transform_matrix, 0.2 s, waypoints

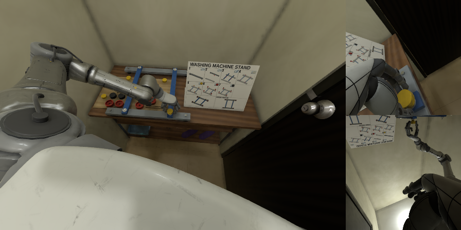R 81 -290 192, 45 -35 82, 51 85 9, 104, tips 9 -10 133, 25 112 135, 7 113 135, -11 113 131. L 499 201 83, -2 1 -100, -37 93 2, 38, tips 14 -23 134, 25 -78 136, 7 -78 135, -11 -43 71. Base. Camera 115 27 719, 49 20 -85, 38 -93 0
right matrix: 0.733 0.515 0.445 0.081 -0.385 0.853 -0.352 -0.290 -0.561 0.086 0.823 0.192; gripper: 0.104; thumb: 0.009 -0.010 0.133; index: 0.025 0.112 0.135; middle: 0.007 0.113 0.135; ring: -0.011 0.113 0.131
left matrix: -0.930 -0.368 -0.019 0.499 -0.368 0.930 0.009 0.201 0.014 0.015 -1.000 0.083; gripper: 0.038; thumb: 0.014 -0.023 0.134; index: 0.025 -0.078 0.136; middle: 0.007 -0.078 0.135; ring: -0.011 -0.043 0.071
base: 0.000 0.000 0.000

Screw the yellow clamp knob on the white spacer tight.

right matrix: 0.739 0.516 0.434 0.081 -0.391 0.852 -0.347 -0.291 -0.549 0.087 0.831 0.192
left matrix: -0.726 -0.687 -0.003 0.500 -0.687 0.726 0.004 0.202 0.000 0.005 -1.000 0.082; gripper: 0.039; thumb: 0.014 -0.024 0.134; ring: -0.011 -0.044 0.071
